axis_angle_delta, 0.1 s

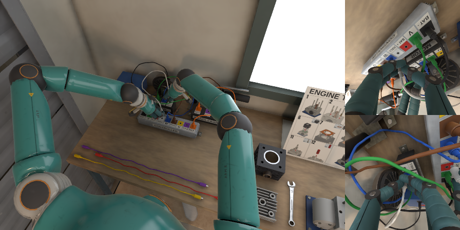R 676 128 906, 33 39 -86, -91 39 -17, 0, tips 0 -5 143, 12 1 144, -12 15 148. L 576 152 900, 46 -24 -85, 69 70 17, 0, tips 0 5 143, 12 -1 144, -12 -15 147. Base. Camera 5 -138 1685, 57 22 -79, 34 -94 -2

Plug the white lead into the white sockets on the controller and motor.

right position: 0.0 0.0 0.0; gripper: 0.1; thumb: 0.0 0.8 -0.4; index: 0.0 -0.5 -0.2; middle: 0.0 -1.5 -0.6
left position: 0.0 0.0 0.0; rotation: 0.70 -0.71 0.03 0.1; thumb: 0.0 -0.7 -0.3; index: 0.0 0.3 -0.2; middle: 0.0 1.3 -0.5
base: 0.0 0.0 0.0
